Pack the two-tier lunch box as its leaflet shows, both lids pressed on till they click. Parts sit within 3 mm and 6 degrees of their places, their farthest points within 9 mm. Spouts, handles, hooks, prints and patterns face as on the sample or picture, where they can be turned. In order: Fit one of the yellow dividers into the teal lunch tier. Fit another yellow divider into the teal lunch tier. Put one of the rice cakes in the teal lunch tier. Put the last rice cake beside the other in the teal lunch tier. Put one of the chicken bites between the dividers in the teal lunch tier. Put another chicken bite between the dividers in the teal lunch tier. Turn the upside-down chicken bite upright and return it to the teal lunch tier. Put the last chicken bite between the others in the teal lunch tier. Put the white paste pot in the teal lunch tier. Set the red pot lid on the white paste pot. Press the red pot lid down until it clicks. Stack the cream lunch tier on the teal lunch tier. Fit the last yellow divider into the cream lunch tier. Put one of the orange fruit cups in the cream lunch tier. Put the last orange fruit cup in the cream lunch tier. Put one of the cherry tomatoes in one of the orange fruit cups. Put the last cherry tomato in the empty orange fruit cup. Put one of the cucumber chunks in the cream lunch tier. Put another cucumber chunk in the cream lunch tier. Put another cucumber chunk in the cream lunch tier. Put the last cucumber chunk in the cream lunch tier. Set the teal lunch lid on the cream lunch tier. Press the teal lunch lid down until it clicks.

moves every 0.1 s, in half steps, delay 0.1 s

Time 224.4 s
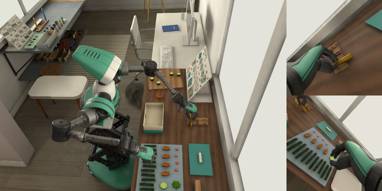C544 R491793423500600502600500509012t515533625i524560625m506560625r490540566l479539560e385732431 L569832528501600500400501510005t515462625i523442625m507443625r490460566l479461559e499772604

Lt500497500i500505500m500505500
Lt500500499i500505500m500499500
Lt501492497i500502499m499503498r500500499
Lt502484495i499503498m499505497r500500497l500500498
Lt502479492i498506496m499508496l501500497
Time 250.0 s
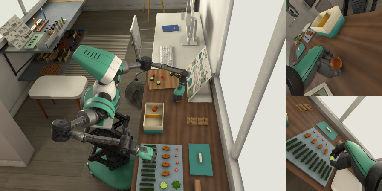C544 R491793423500600502600500509012t515533625i524560625m506560625r490540566l479539560e385732431 L548837581501600499557501582029t515485625i515424626m507457574r490460566l478461559e489781632

Lm500500497l500500497
Lt500495500m500500497r500500497
hold
L500494500
L500468500
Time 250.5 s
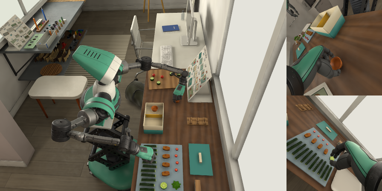C544 R491793423500600502600500509012t515533625i524560625m506560625r490540566l479539560e385732431 L548836581501600499557501582028t515484624i515425625m507457569r491460561l478461556e489781632

L497438498
L488414485500504500500m500499499r499499499l501499499
L477406469500508500500e504464505
L461420445500514500500e507468497
L448444425502520501500
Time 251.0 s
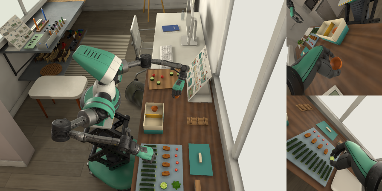C544 R491793423500600502600500509012t515533625i524560625m506560625r490540566l479539560e385732431 L544817575502600499562500579029t515484624i515425625m507456568r490459560l479460555e490773634

L438464411502522501500
L436476407500524500500
L436480407500524500500e516496467
L436480407500524500500e518492460
L436480407499524502500e520492453
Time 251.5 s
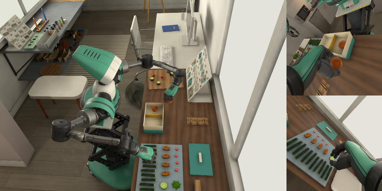C544 R491793423500600502600500509012t515533625i524560625m506560625r490540566l479539560e385732431 L529810554502600500575499566029t515484624i515425625m507456568r490459560l479460555e493772628

L436480407499524502500
L436482407500524500500
L436480407500524500500
L435480409500524500500e514488429
L436482410500522500500e510486424
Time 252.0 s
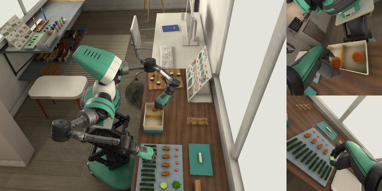C544 R491793423500600501600500509012t515533625i524560625m506560625r490540566l479539560e385732431 L512805530501600499588499548029t515484624i515425625m507456568r490459560l479460555e498771613

L440496412498522499500e506494423
L446514421497520501500e503504428
L464536449499514502500
L484546476500506500500
L496534495
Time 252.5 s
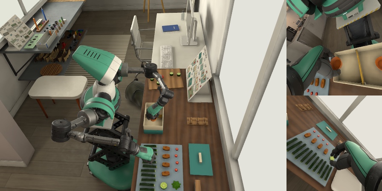C544 R491793423500600502600500509012t515533625i524560625m506560625r490540566l479539560e385732431 L499810510501600499595499532029t515484624i515425625m507456568r490459560l479460555e499771594

hold
hold
hold
L500522500500506500500
L500542500500510500500
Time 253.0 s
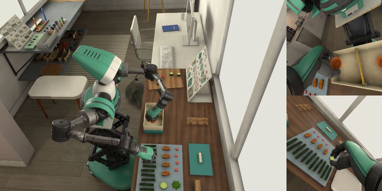C544 R491793423500600502600500509012t515533625i524560625m506560625r490540566l479539560e385732431 L499812511502600499595499532029t515484624i515425625m507456568r490459560l479460555e499772594

L500552500500508500500
L500548500
L500530500
hold
L500500500
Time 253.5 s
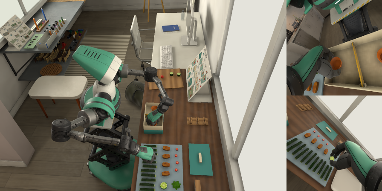C544 R491793423500600502600500509012t515533625i524560625m506560625r490540566l479539560e385732431 L499822511501600499596499528029t515484624i515425625m507456568r490459560l479460555e499778593

hold
L500500500500502500500
L499502502500506500500
L499506502500510500500
L500508500500508500500e500496493
L500508500
hold
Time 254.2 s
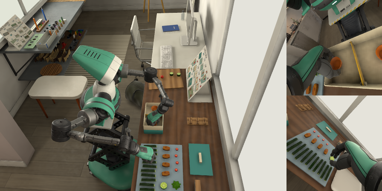C544 R491793423500600502600500509012t515533625i524560625m506560625r490540566l479539560e385732431 L499824511501600499597499522029t515484624i515425625m507456568r490459560l479460555e499778592

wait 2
Lt500497500i500502500
Lt500501500i500501500
L500500500i500499500
Lt500502500i500498500
Lt500502500i500497500
Lt500503500i500497500
Li500495500m500500502r500500502l500500502
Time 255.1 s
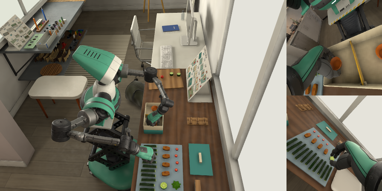C544 R491793423500600502600500509012t515533625i524560625m506560625r490540566l479539560e385732431 L499824511501600499597499522034t515487625i515422626m507456568r490459560l479460555e499778592

Lm500501504
Lm500501505r500500502
Lr500500502l500500502
Lr500500502
Lm500500501r500500502
Ll500501501
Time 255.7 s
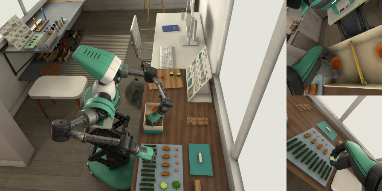C544 R491793423500600502600500509012t515533625i524560625m506560625r490540566l479539560e385732431 L499824511501600499597499522037t515489624i515418625m507457573r490459564l478460558e499778592

Lr500501501
Lr500501501
L501482503l501500501
L500452507500498500500r500500501
L503434528500492500500t500495500i500505500
L509434560500482500500e504476569
L516452591500474500500i500505500e498482600
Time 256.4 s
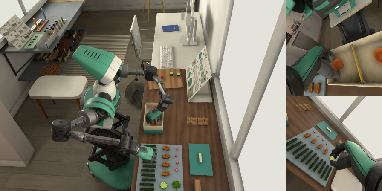C544 R491793423500600502600500509012t515533625i524560625m506560625r490540566l479539560e385732431 L500816513502600499597499525035t515488625i515419626m507457574r490460566l479461560e499775595

L519476609499470502500t500496500i500505500e485494621
L519496616501468503500t500496500e473502625
L519502616501466503500t500500499i500502500e463502623
L517502615501468503500t500496499i501505499m500500499r500500498l500500498
L519502616501468503500t500499500i500501500m499500500r500501500l500501500
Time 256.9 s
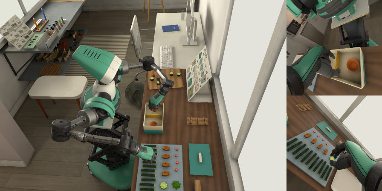C544 R491793423500600502600500509012t515533625i524560625m506560625r490540566l479539560e385732431 L504810540502600499587499550025t515482624i515426626m507457574r490460566l479461560e494773625

L519502616502468501500i500499500r500500501
L519502616502466501500r500500501l500500501e431492591
L519502616502466501500e427488582
L520500614501468503500e427490570
L520502614501468503500e426490562
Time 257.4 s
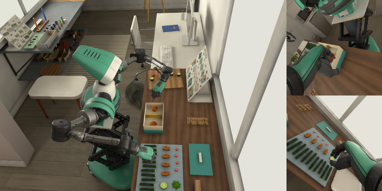C544 R491793423500600502600500509012t515533625i524560625m506560625r490540566l479539560e385732431 L509811570501600499568500573024t515481624i515426625m506457574r490460566l478461560e477772650

L520502614500468500500
L520502614500468500500
L520502614502466501500
L519502616502466501500
L519502616500468500500
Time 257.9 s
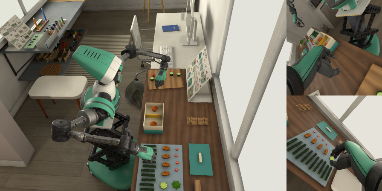C544 R491793423500600502600500509012t515533625i524560625m506560625r490540566l479539560e385732431 L514811600500600499544501590025t515481624i515426625m506457574r490460566l478461560e457770664

L520502614500468500500
L520502614501468503500
L520500614502468501500
L519502616500468500500
L518506613500468500500
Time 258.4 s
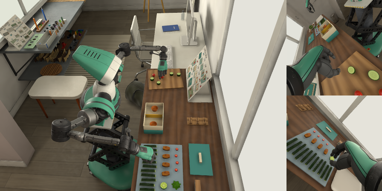C544 R491793423500600502600500509012t515533625i524560625m506560625r490540566l479539560e385732431 L519812631500600498515502599025t515481624i515426625m506457574r490460566l478461560e445768668

L519512609500468500500
L515528588500474500500
L510544551502484501500
L504544519503494499500
hold
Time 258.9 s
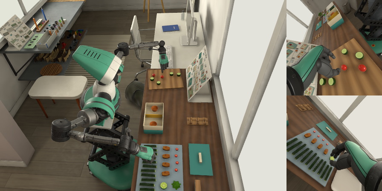C544 R491793423500600502600500509012t515533625i524560625m506560625r490540566l479539560e385732431 L523819655499600497491502600025t515481624i515426625m506457574r490460566l478461560e443768669

L500504500
hold
hold
L501518498503500499500
L501538498504500498500
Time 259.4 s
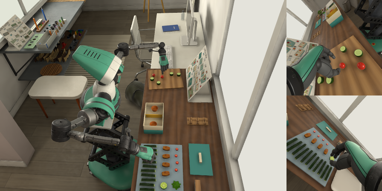C544 R491793423500600502600500509012t515533625i524560625m506560625r490540566l479539560e385732431 L523821656500600498491502600025t515481624i515426625m506457574r490460566l478461560e443768669

L501546498
L500542500
L500534500
L500526500
L500514500
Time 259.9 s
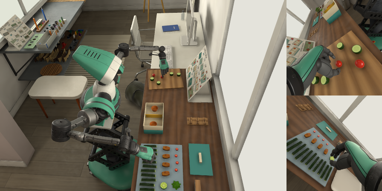C544 R491793423500600502600500509012t515533625i524560625m506560625r490540566l479539560e385732431 L524831655501600500491500600025t515481624i515426625m506457574r490460566l478461560e444769669

L500506500
hold
L498500499502500501500t500497500i500503500
Lt500495500i500505500
L500498500t500495500
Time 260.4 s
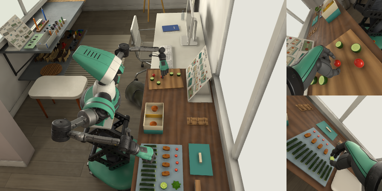C544 R491793423500600502600500509012t515533625i524560625m506560625r490540566l479539560e385732431 L523833655501600500491500600022t515479624i515427625m506457574r490460566l478461560e444770669

Lt500496500i500505500
Lt500496500i500505500
Lt500496500i500505500
Lt500496500i500505500
Lt500496500i500505500
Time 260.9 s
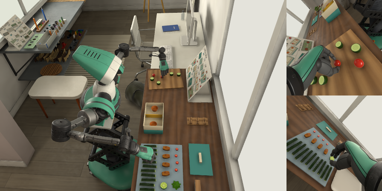C544 R491793423500600502600500509012t515533625i524560625m506560625r490540566l479539560e385732431 L524833655501600501491500600012t516473624i516434626m506457574r490460566l478461560e444770669

Lt499496500i500505500
Lt500498499i500504499l501500499
Lt500497499m501500498r500500498l501500498
Lr500500497l501500497
Lt500494499i500505499m500500497r500500497
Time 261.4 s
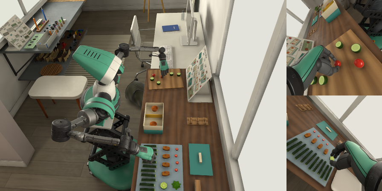C544 R491793423500600502600500509012t515533625i524560625m506560625r490540566l479539560e385732431 L524833655501600501491500600010t515472624i515437626m506457573r490460566l479461559e444770669

Ll500499498
Lm500500498r500499498
L500494500
L499470497500502500500
L497440486500504500500
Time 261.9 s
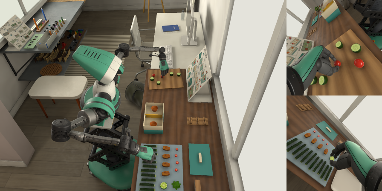C544 R491793423500600502600500509012t515533625i524560625m506560625r490540566l479539560e385732431 L524832655501600501491500600009t515471624i515437626m507457570r490459562l479460556e444769669

L491426459500512500500
L484430431500520500500
L481450407500528500500
L479470395499532502500
L479482387499534502500
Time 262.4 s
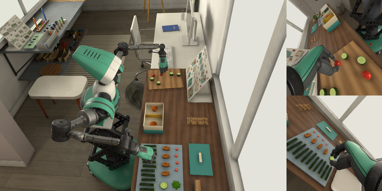C544 R491793423500600502600500509012t515533625i524560625m506560625r490540566l479539560e385732431 L521817642501600501504499600009t515471624i515437626m507457570r490459562l479460556e443767669

L479484387499534502500e533504493
L479484387500536500500e538502489
L478482389500536500500e545502486
L476484388499534502500
L477484386499534502500
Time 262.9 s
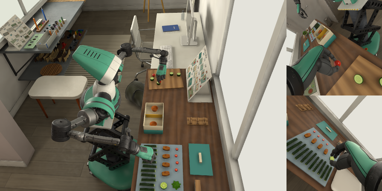C544 R491793423500600502600500509012t515533625i524560625m506560625r490540566l479539560e385732431 L515812613501600501535499594009t515471624i515437626m507457570r490459562l479460556e451768666

L479484387500534500500
L478484389500534500500
L478484389497534501500
L479482387497534501500e576504444
L479484387500534500500e577500435
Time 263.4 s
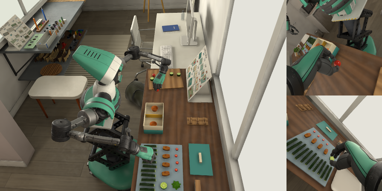C544 R491793423500600501600500509012t515533625i524560625m506560625r490540566l479539560e385732431 L510808584501600501562499578009t515471624i515437626m507457570r490459562l479460556e469771657

L478484389500532500500e576498425
L478486389500532500500e571500417
L479492395498532499500e564500410
L484514424498524499500
L491534459500512500500
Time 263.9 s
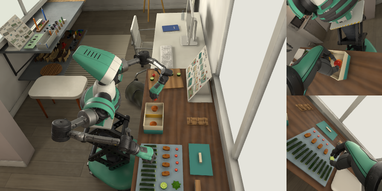C544 R491793423500600501600500509012t515533625i524560625m506560625r490540566l479539560e385731431 L504805552501600501584499554009t515471624i515437626m507457570r490459562l479460556e490771634

L497530486499504502500
hold
L501500503498500499500
hold
L500502500
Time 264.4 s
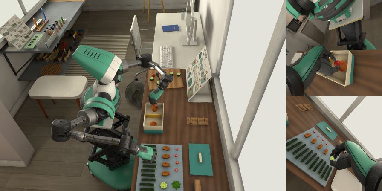C544 R491793423500600502600500509012t515533625i524560625m506560625r490540566l479539560e385731431 L503810549501600500586499551009t515471624i515437626m507457570r490459562l479460556e491773632

L499518497
L499538497
L498546499
L500542500
L500526500
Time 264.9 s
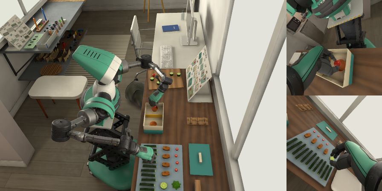C544 R491793423500600502600500509012t515533625i524560625m506560625r490540566l479539560e385731431 L503816549501600500586499551009t515471624i515437626m507457570r490459562l479460556e490776632

hold
Lt501496499
hold
hold
L499502502
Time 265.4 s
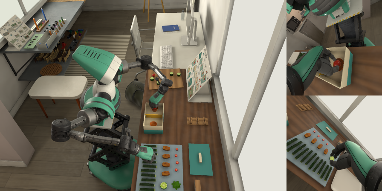C544 R491793423500600502600500509012t515533625i524560625m506560625r490540566l479539560e385731431 L503819548501600500586499551009t515471624i515437626m507457570r490459562l479460556e490778632

L501504503
L500504500
L500504500
hold
hold
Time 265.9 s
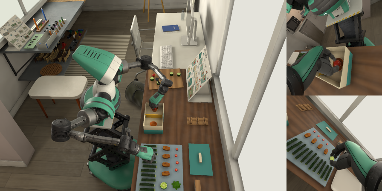C544 R491793423500600502600500509012t515533625i524560625m506560625r490540566l479539560e385731431 L503820549501600500586499551009t515471624i515437626m507457570r490459562l479460556e490778632

hold
Lt500498500i500502500
Lt500501500i500501500
Li500499500
Lt500502500i500498500
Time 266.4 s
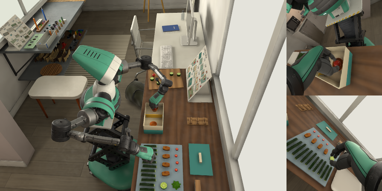C544 R491793423500600502600500509012t515533625i524560625m506560625r490540566l479539560e385731431 L503820549501600500586499551011t515472625i515437626m507457570r490459562l479460556e490778632

hold
hold
Lt500499500i500498500m500500502r500500502l500500501
Ll500500502
Lm500500502r500500502
